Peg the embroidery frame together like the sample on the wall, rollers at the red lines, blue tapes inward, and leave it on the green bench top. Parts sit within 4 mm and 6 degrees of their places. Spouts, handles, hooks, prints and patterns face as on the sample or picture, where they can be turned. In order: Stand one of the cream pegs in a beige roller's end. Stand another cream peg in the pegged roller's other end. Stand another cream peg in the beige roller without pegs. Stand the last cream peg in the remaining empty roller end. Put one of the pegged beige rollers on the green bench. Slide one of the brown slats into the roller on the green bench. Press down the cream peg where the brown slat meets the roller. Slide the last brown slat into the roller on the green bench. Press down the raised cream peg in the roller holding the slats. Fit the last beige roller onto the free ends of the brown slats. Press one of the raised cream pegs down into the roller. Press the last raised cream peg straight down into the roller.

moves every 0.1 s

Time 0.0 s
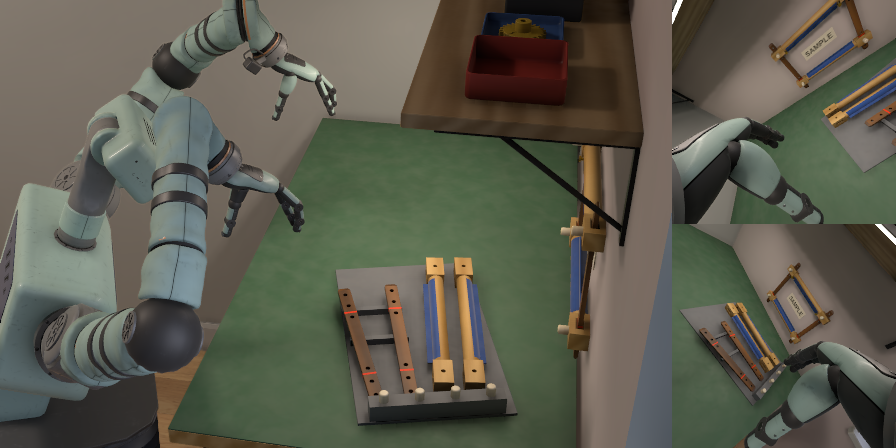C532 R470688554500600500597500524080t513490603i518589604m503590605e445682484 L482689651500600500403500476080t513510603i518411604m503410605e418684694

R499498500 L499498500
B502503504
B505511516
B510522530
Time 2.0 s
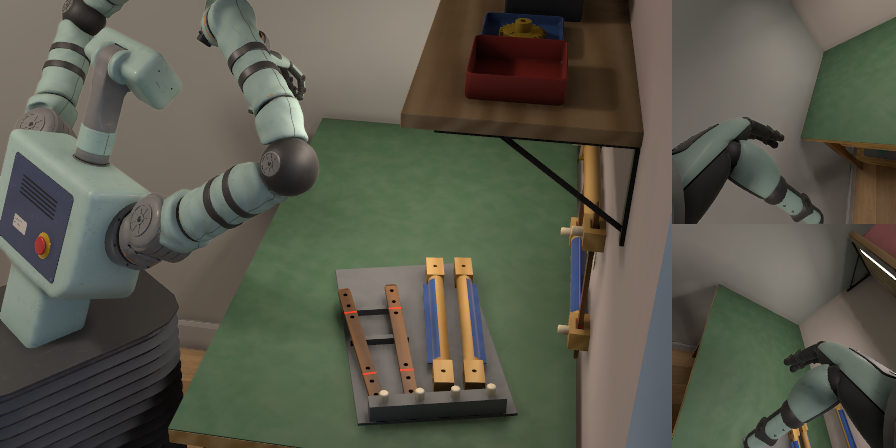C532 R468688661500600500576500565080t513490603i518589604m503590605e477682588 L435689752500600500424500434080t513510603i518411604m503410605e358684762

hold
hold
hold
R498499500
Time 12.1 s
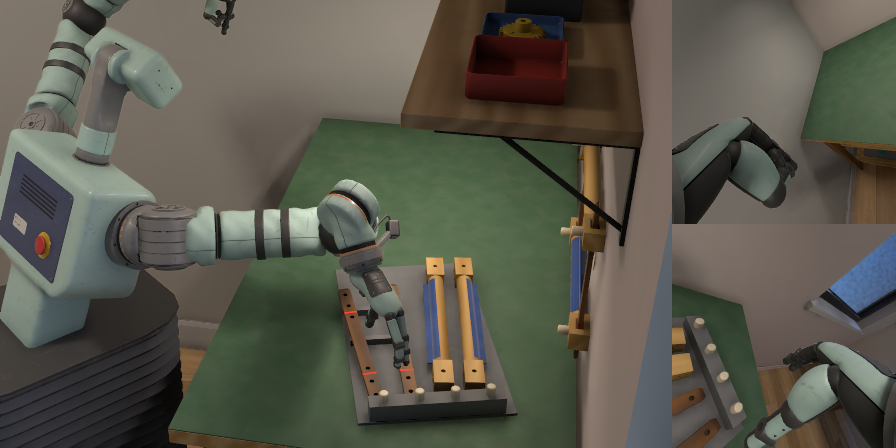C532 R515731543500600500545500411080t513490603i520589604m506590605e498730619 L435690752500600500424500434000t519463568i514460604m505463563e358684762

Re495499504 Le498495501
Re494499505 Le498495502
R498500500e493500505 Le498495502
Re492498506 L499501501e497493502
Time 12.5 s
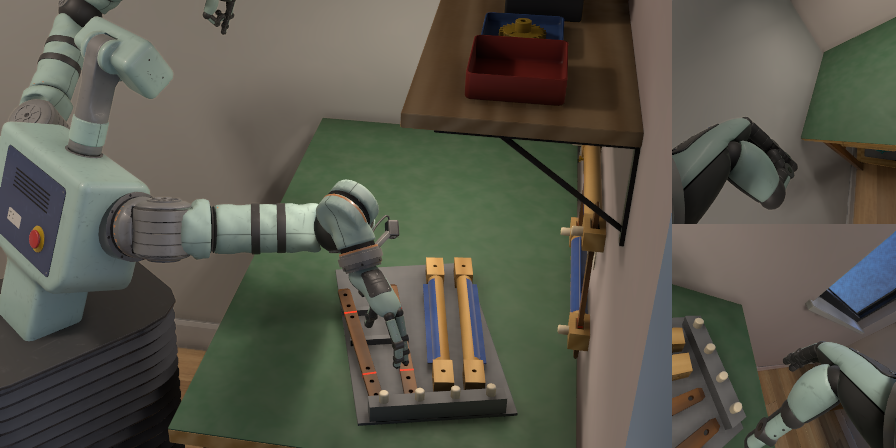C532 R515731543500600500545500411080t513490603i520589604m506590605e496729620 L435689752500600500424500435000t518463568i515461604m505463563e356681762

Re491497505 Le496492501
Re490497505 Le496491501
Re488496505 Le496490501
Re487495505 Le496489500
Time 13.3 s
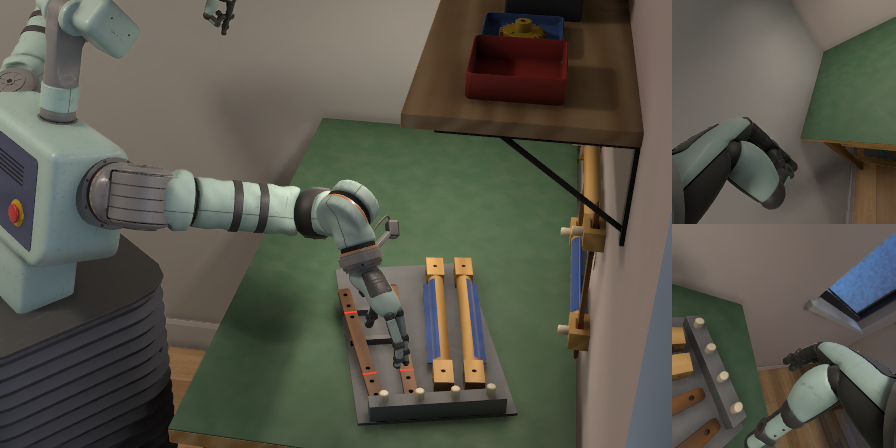C532 R515731543500600500545500411080t513490603i520589604m506590605e486723623 L435690752500600500424500435000t518463568i515461604m505463563e351671762

Re486492503 Le497489499
Re486492502 Le497489498
Re486492502 Le497489498
Re486492501 L499499500e498490498
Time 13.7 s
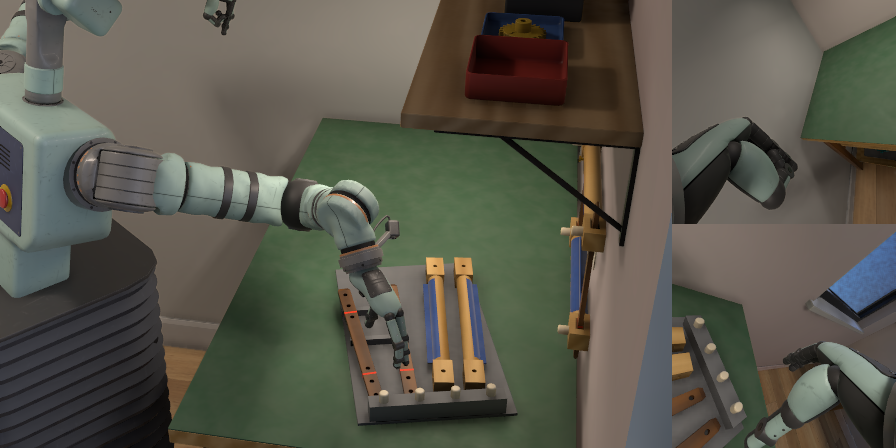C532 R515731543500600500545500411080t513490603i520589604m506590605e480719623 L435690752500600500424500434000t518463568i515461604m505463563e348665761

R499498500e486491501 Le498490498
Re486491500 Le498489498
Re486491500 L498498500e498489498
Re486490500 Le498490498
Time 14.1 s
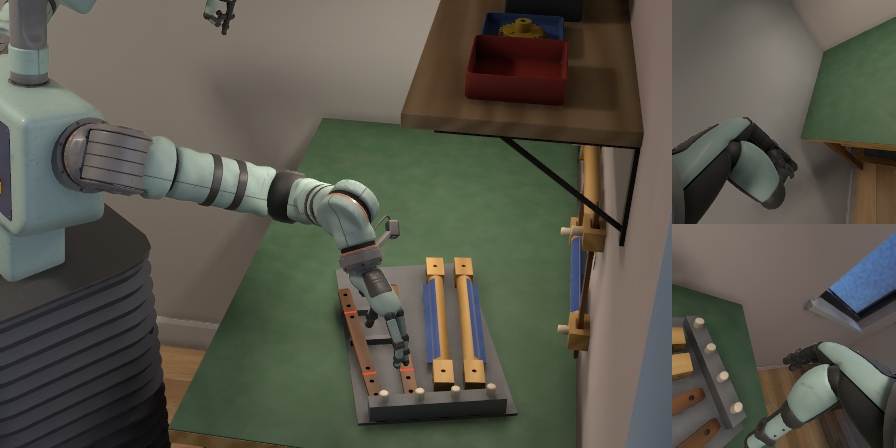C532 R515731543500600500545500411080t513490603i520589604m506590605e474715623 L435690752499600500424500435000t518463568i515461604m505463563e347660760

Re486490500 Le498490498
R499498500e489491499 Le499491498
R499498500e492493499 L499498500e500494498
Re494495500 Le500496499
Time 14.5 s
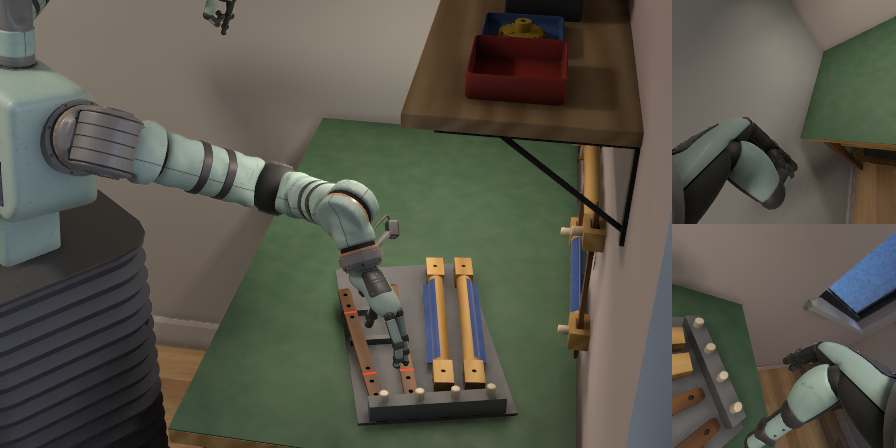C532 R515731543500600500545500411080t513490603i520589604m506590605e469711622 L435690752500600500424500435000t518463568i515461604m505463563e346656759

Re495496500 Le500496499
R499497500 L498497500
Re498497500 Le500499500
hold
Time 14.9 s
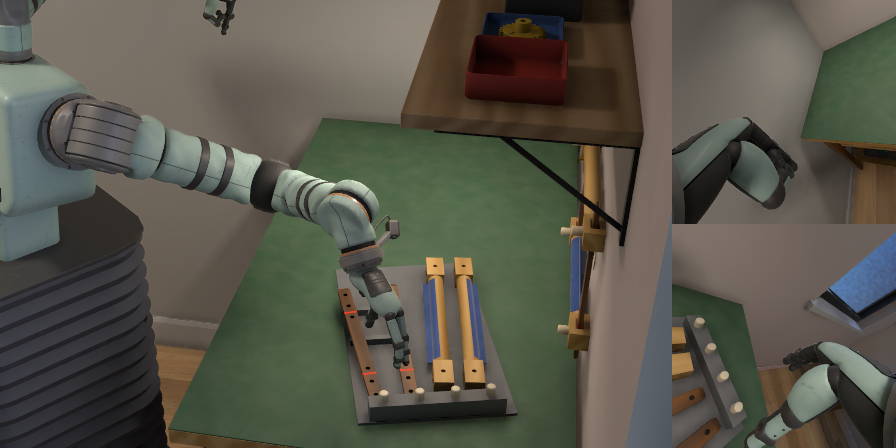C532 R515731543500600500545500411080t513490603i520589604m506590605e467710622 L435690752499600500424500435000t518463568i515461604m505463563e345654759

hold
hold
hold
hold
R499495499
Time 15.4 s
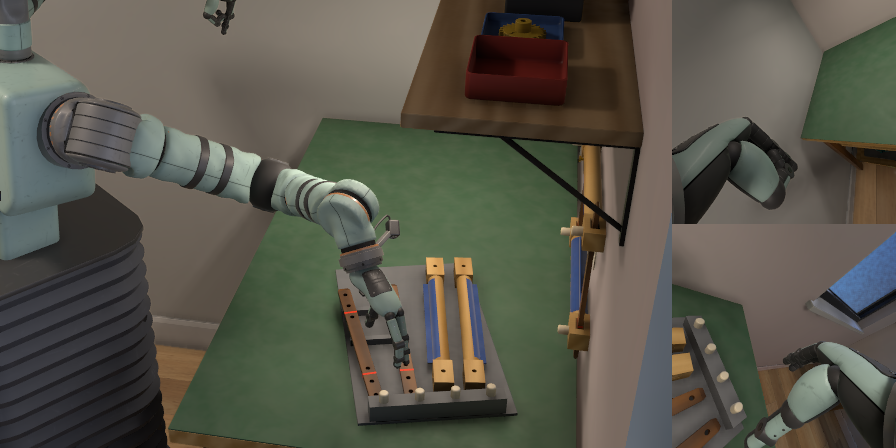C532 R515731543500600500545500411080t513490603i520589604m506590605e467709622 L435689752500600500424500435000t518463568i515461604m505463563e345654759

R502490498499498498500e501501496
R507483497498495497500e501504491
R512475496497493496500e502505487 L499498499
R516467497495490494500e502505483
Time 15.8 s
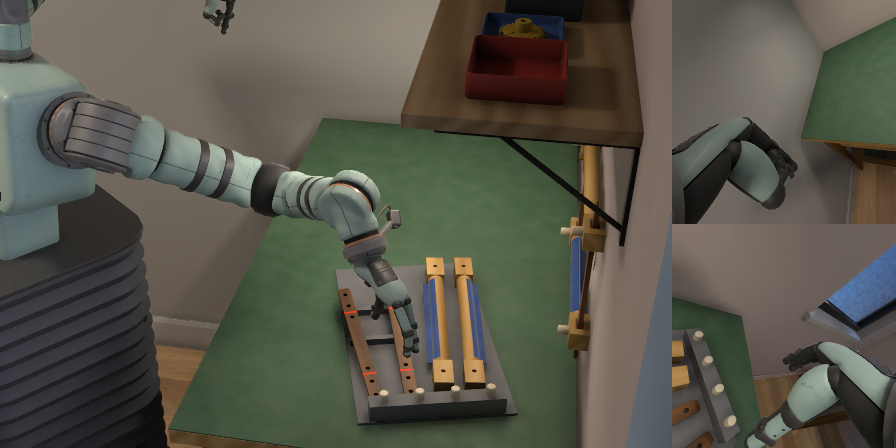C532 R517726542503600498549496413080t513490603i520589604m506590605e468710618 L435689752500600500424500435000t518463568i515461604m505463563e345654759

R519459500493485494500e502507478
R520454505490481496500e502508474
R521451512487477498500e501508470
R521452521484473501500e500508466
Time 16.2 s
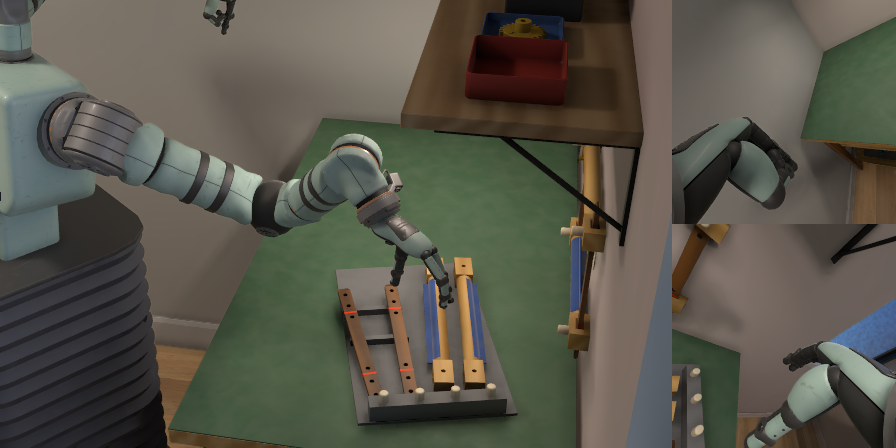C532 R528705544512598484572480433080t513490603i520589604m506590605e469713607 L435689752500600500424500435000t518463568i515461604m505463563e345654759

R519457531480468505500e498507463
R515467540476465511500e496506460
R510482547471463518500e495504457
R504501550466461526500e493503456
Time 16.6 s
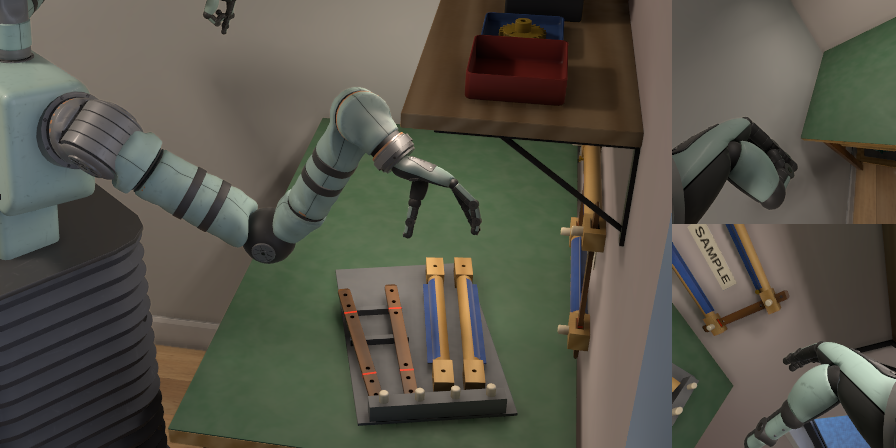C532 R535691557512590459595477478080t513490603i520589604m506590605e468716589 L435689752500600500424500435000t518463568i515461604m505463563e345654759

R498518546462461532500e491498452
R497527533465466529500e489488441
R504523515479477514500e489472432
R512514504496487499500e488455432
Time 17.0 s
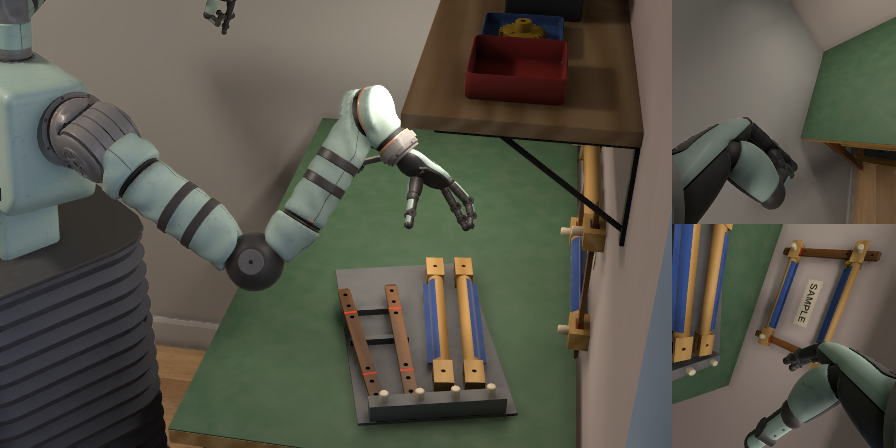C532 R536700574514560421592521533080t513490603i520589604m506590605e464710564 L435689752500600500424500435000t518463568i515461604m505463563e346654759

R513510502507491494500e488442441
R508513502511493496500e487435453
R502519503512496499500e488431467
R495528505515502501500e492428482 Le501499500
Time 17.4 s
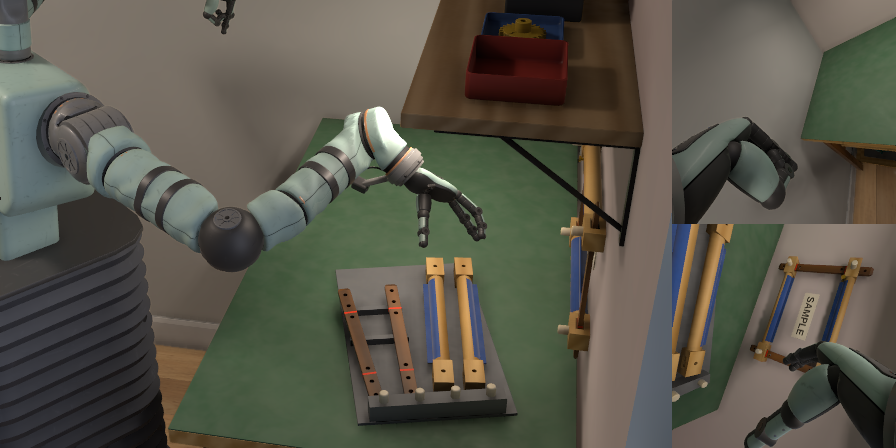C532 R541707575524567430589513543080t513490603i520589604m506590605e459683543 L435689752500600500424500435000t518463568i515461604m505463563e345654758

R486537505522512503500e495433496
R479539500527523503500e498448505
R476534491526531501500e498458508
R475527480523535500500e497464509
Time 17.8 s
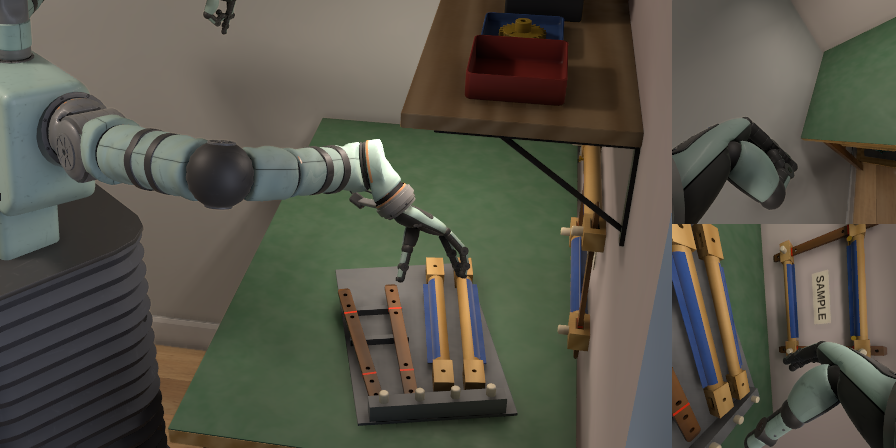C532 R534724576507586449597505522080t513490603i520589604m506590605e457658544 L435689752500600500424500435000t518463568i515461604m505463563e345654758

R475519471520538498500e495468509
R477512466517538496500e494472508
R479505464514537494500e493476506
R480500463511535493500e492479505
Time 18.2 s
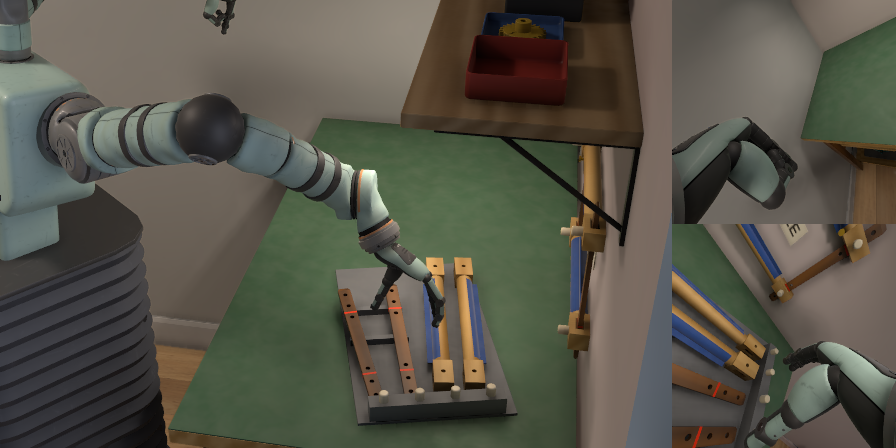C532 R523733561489598481592502460080t513490603i520589604m506590605e454644547 L435689752500600500424500435000t518463568i515461604m505463563e345654758

R482497465509532493500e492482505
R485495468507528493500e493485505
R487493473505523493500e494488504
R489493479504518494500e495491502
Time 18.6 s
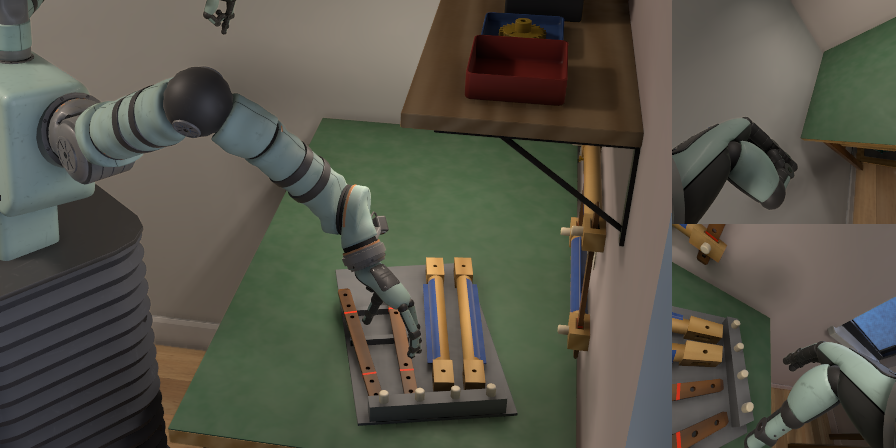C532 R516732547496600497566501425080t513490603i520589604m506590605e451636550 L435689752500600500424500435000t518463568i515461604m505463563e346654758

R492495486503513496500
R495496492501507498500
hold
hold
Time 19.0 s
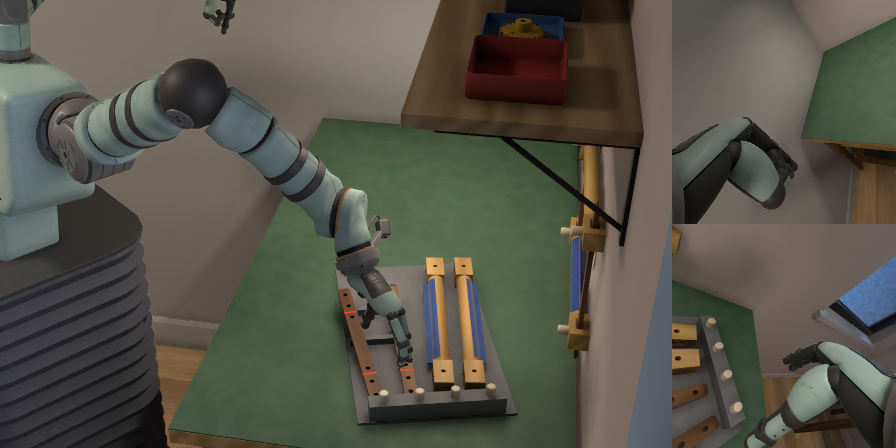C532 R515731543500600500556500417080t513490603i520589604m506590605e450634550 L435689752500600500424500435000t518463568i515461604m505463563e346654758

R499498500500500500500
hold
R498499500t500502501i500494501m500497500 L497499500
R498506501t500508501i500489501m500492500 L492503500500502500500
R498515501500500499500t500512501i500486501m500488500 L485509500500504500500
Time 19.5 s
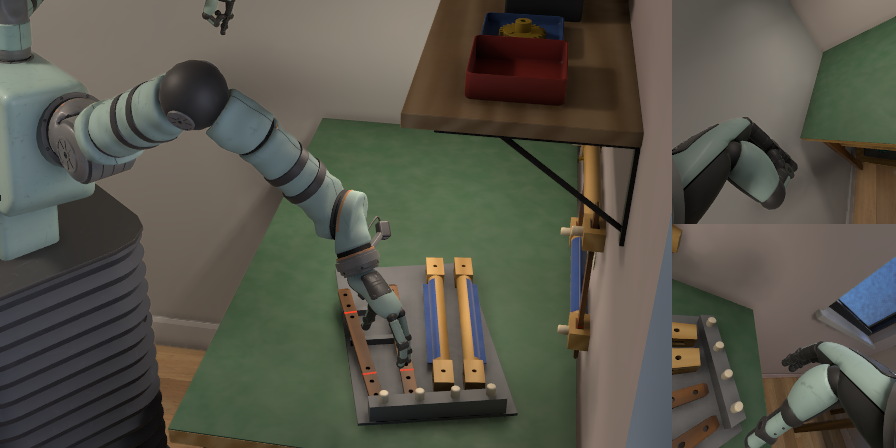C532 R515731543500600500556500417080t513490604i520586605m506588605e450635550 L434690752500600500424500435000t518463568i515461604m505463563e344654759

R499526500500501499500t500512501i500488500m500488500 L474518500500508500500
R498534500i500489500m500488500 L465525500500511500500
R498529500t500506499i500489500m500488500 L460529499500513500500
R498519500t500503498i500489500m500488500 L458531499499514500500
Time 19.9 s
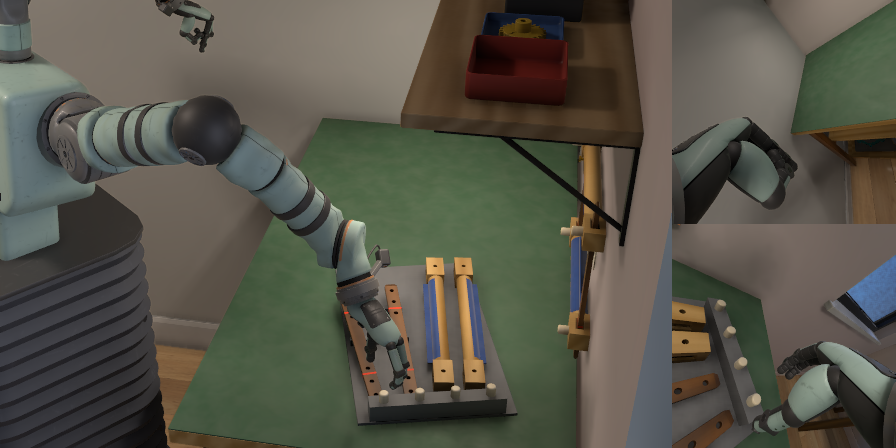C532 R515746543500600500555500417053t513504605i520568606m505572605e454646546 L420701752500600501415500448000t518463568i515461604m505463563e328660761

R498509500499501499500t500507499i500493500m500488500 L457531500499514500500
Rt500510500i500495500m500495500 L457531500500514500500
R499499500500500500500t500511500i500496500m500495500 L457532500500513500500
Rt500501500i500498500m500499500 L458532500499513500500
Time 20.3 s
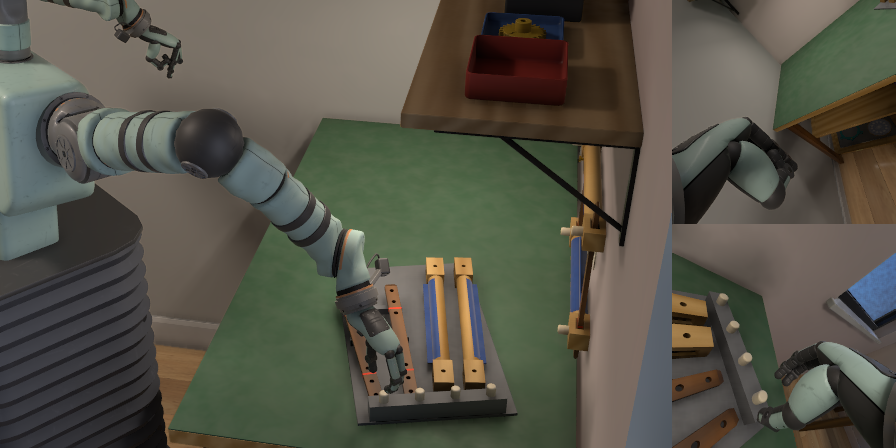C532 R514748543500600500554499416037t513512605i520561606m505562605e455649544 L404714751500600501406501465000t518463568i515461604m505463563e307662758

Rt500503499i500495499m500495499 L459530500499513500500
Rt500501500i500499500m500498500 L462528499500513500500
Rt500505500 L470522499500510501500
Rt500505500 L479515500499507501500
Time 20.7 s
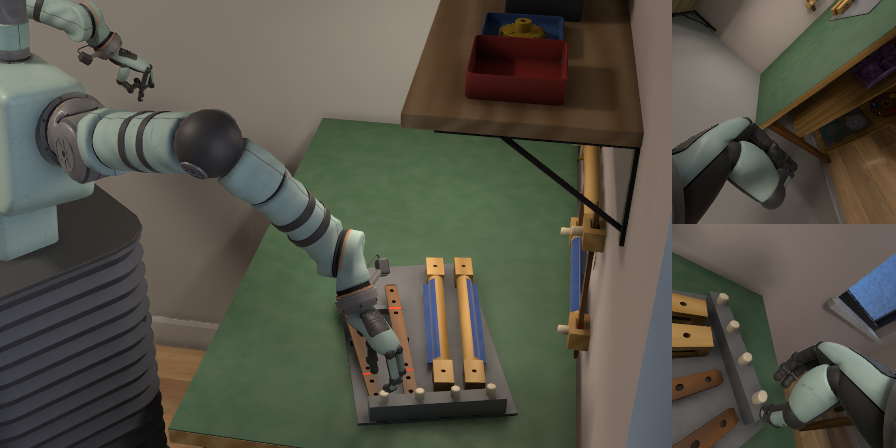C532 R514748543500600500555500416029t513516604i520558605m505558605e455649544 L385728750500600500401500485000t518463568i515461604m505463563e293659752

Rt500505499i500498499m500498499 L489507500
Rt500510498i500495499m500495498 L496502500500501500500
Rt500501500i500501500m500501500
Rm500502501
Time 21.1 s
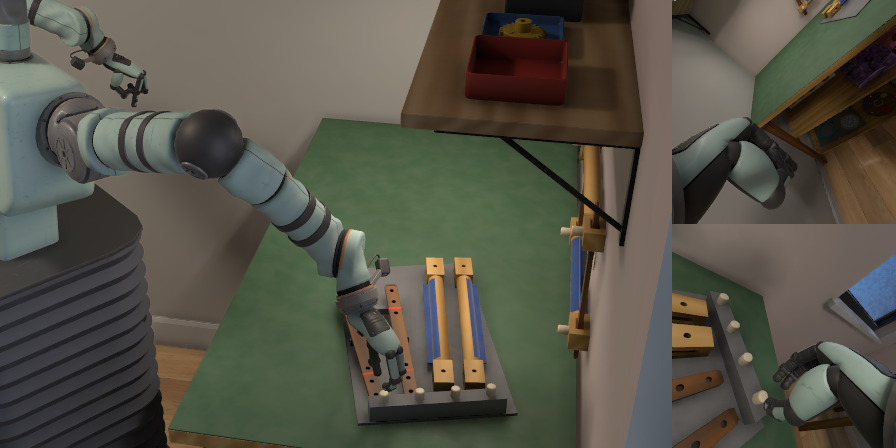C532 R515749543500600500555500416020t513523603i520555605m505556604e455650544 L383731751500600500401500489000t518463568i515461604m505463563e292659751

hold
hold
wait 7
L498498500
hold
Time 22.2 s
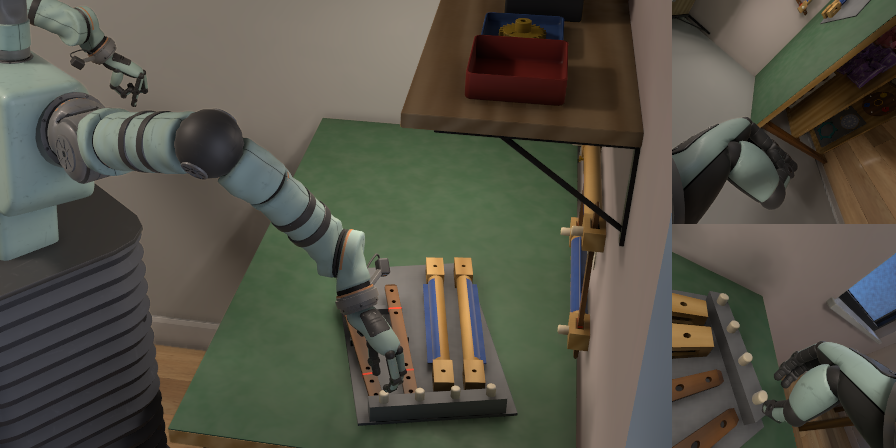C532 R515749543500600500555500416025t513520604i520558605m505558605e455649544 L383730751500600500401500489000t518463568i515461604m505463563e291658751

hold
hold
R499502500
R500506500
R500511500 L499498499
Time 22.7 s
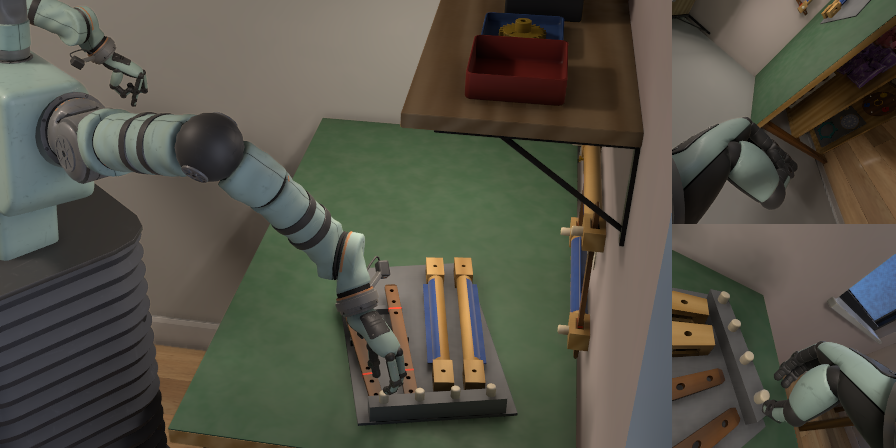C532 R515750543500600500555500416025t513520604i520558605m505558605e455651544 L383730751500600500401500489000t518463568i515461604m505463563e291658751

R500515500t500502500i500498500m500497500
R500513500t500508500i500492500m500492500
R499508500t500502500i500499500m500499500 L499499500
R499503500t500507499i500497499m500497499
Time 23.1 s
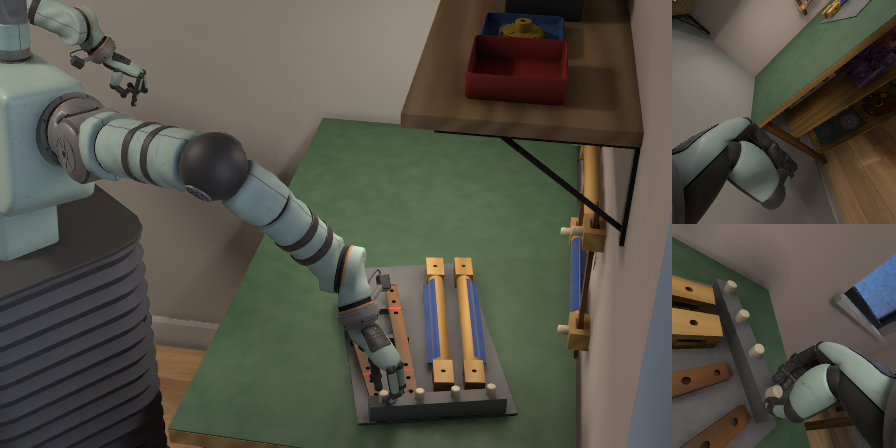C532 R515756543500600500555500416016t513525604i520554605m505554605e456657542 L383730750500600500401500489000t518463568i515461604m505463563e291658751

Rt500502500i500496500m500496500
R499499500t500503500i500496500
Rt500502500i500496500m500496500
Rt500501501i500496500m500499500
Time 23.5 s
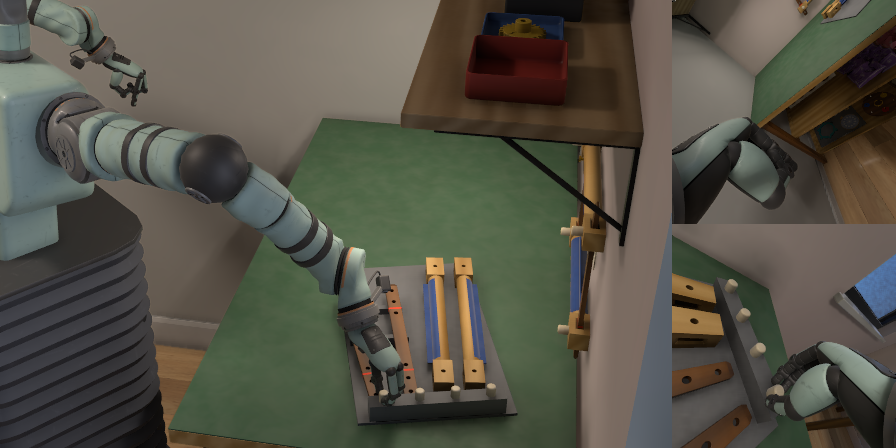C532 R515757543500600500555500416011t513527604i520550605m506551606e456658542 L383730751500600500401500489000t518463568i515461604m505463563e291658751

R499498500t500504499i500498500m500497499
R499494500t500508498i499497499m500496498
R499488500t501509497m500495498
R499480501t501509496i499496498
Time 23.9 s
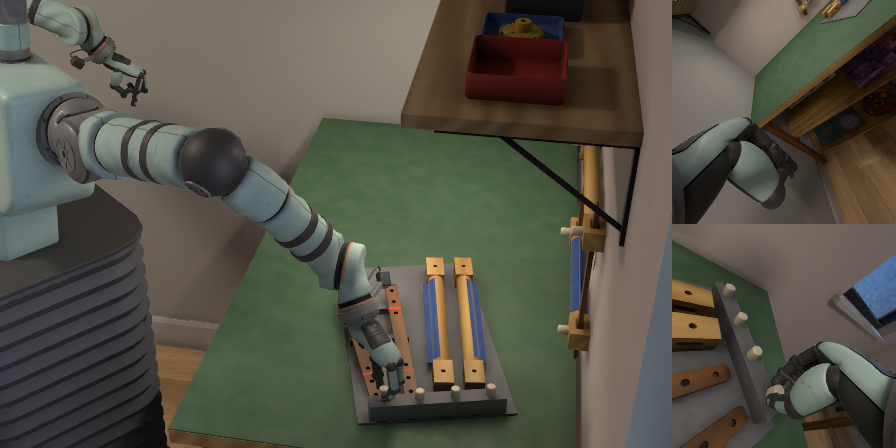C532 R515753543500600500555500416008t513529604i519549605m506550605e456655543 L383730750500600500401500489000t518463568i515461604m505463563e291658751

R500475504500498500500m499495498
R503477515500495500500t500510497i500495499m499493498
R507483527500492500500m499493497
R511490538500488500500
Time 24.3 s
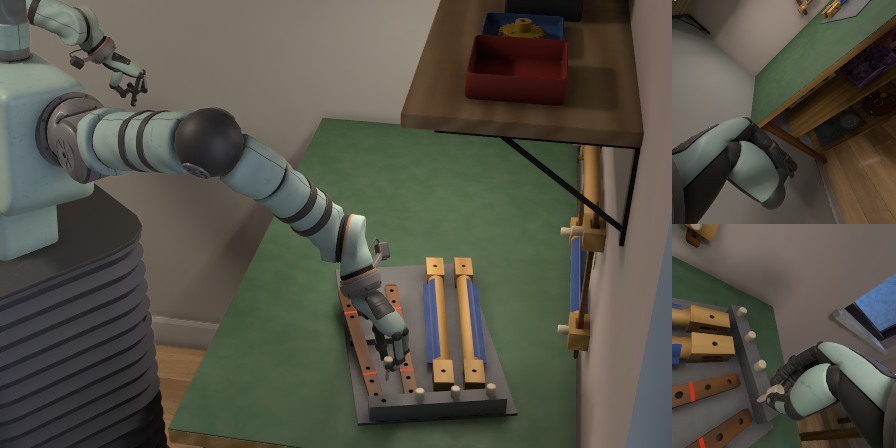C532 R517745552500600500562499422007t513529604i520548605m505550605e455649545 L382730751500600500401500489000t518463568i515461604m505463563e291658751

R514496546500486500500i499495498
R515498549500485500500t500511496
R514498550501485500500t500513496i499495498m500493497
R514498550501484499500t501515495m500492497
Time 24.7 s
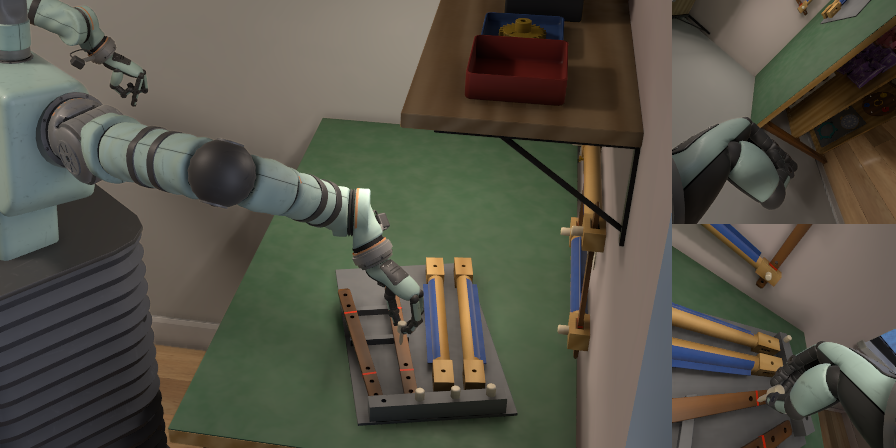C532 R524745574500600500579500438006t513529604i520548605m505549605e458660544 L383730750500600500401500489000t518463568i515461604m505463563e291658751

R514497550501484499500
R514497550501485500500t500514495m500491496
R514498550500485500500
R514498550500484499500
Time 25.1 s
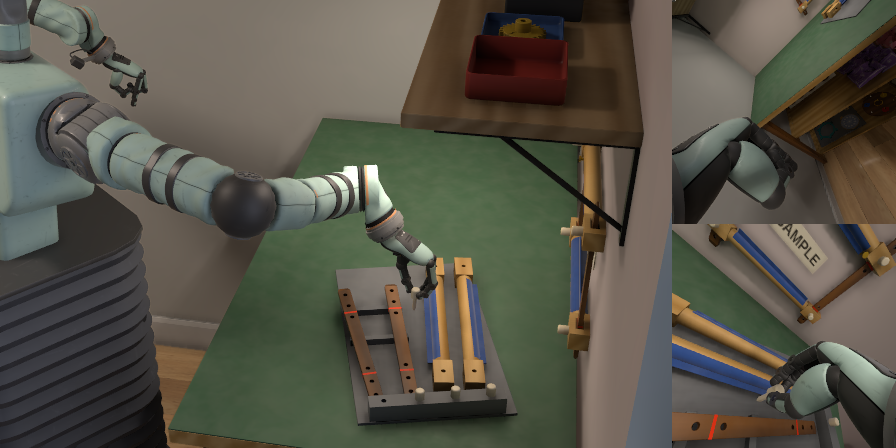C532 R530744597500600500591500459006t513530604i520548605m506550606e464676549 L383730751500600500401500489000t518463568i515461604m505463563e291658751

R514498549501484499500
R514498549501485499500
R514498550500485499500
R513498549500485500500t500512496
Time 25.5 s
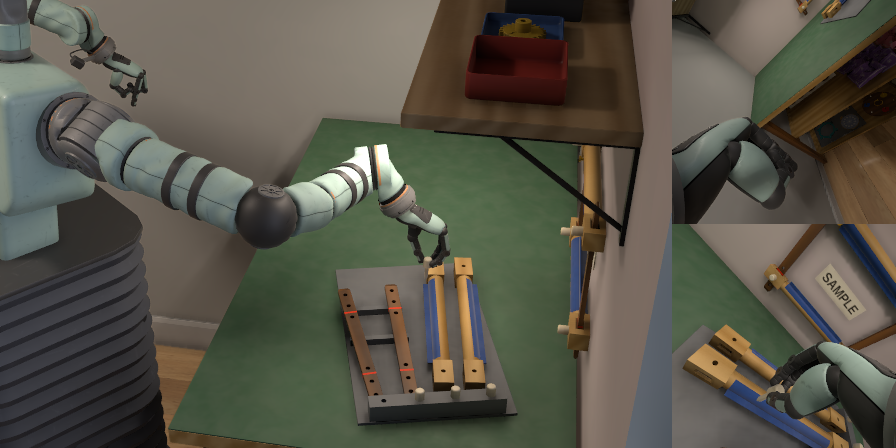C532 R536744617500600500598500478006t513530604i520548605m506550606e471688560 L383730751500600500401500488000t518463568i515461604m505463563e291658751

R513499546501485500500
R510501537501488499500
R507503526501492499500
R503503513501496499500
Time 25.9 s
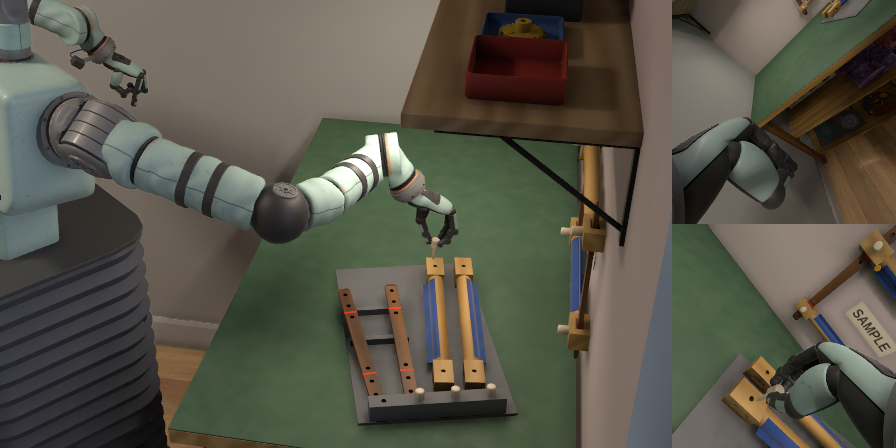C532 R541745634500600500600500496006t513530604i520548605m506550606e475694573 L383730751500600500401500489000t518463568i515461604m505463563e291658751

R500502504
hold
hold
R500499499500499500500
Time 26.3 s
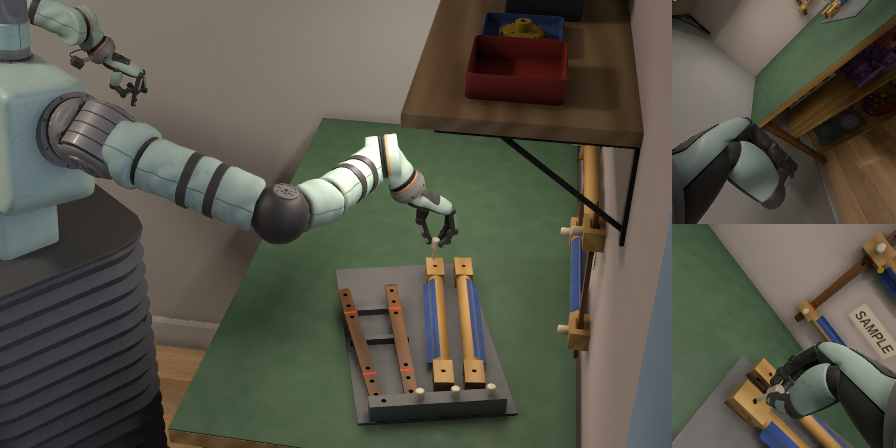C532 R541746635501600500600499497006t513530604i520548605m506550606e475694573 L382730751500600500401500489000t518463568i515461604m505463563e291658751

hold
R499498499
hold
R499500499500500499500
R499502499499500498500
